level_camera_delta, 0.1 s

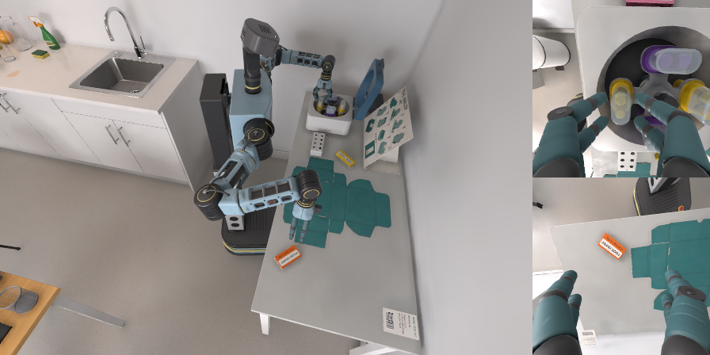R 119 823 441, 0 100 0, 33 0 95, 112, tips 19 -66 131, 19 66 131, -19 66 131, -19 -66 131. L 327 942 1336, -1 100 0, 97 1 -22, 36, tips 18 26 131, 19 -26 131, -19 -26 131, -19 26 131. Base. Camera 1094, -1 79 61, 100 1 0

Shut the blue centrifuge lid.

R500500500500500500500t500500500i500500500m500500500r500500500 L520459495499500493500t500501500i500500500m500500500r500500500
